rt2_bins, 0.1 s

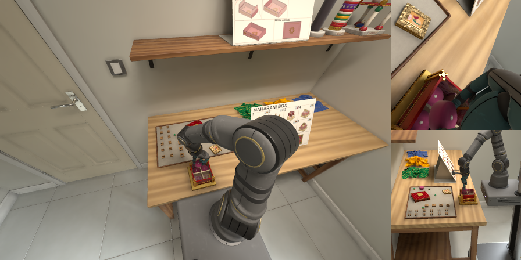R 318 52 109, -7 29 -96, -18 -95 -27, 20, tips 13 16 104, 13 60 106, 6 37 53. Base. Camera 16 141 714, 65 -15 -75, -23 -97 0

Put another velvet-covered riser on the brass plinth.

0 121 130 128 122 143 108 240 128 128 128 128 128 128 128 128 128 128 128 128
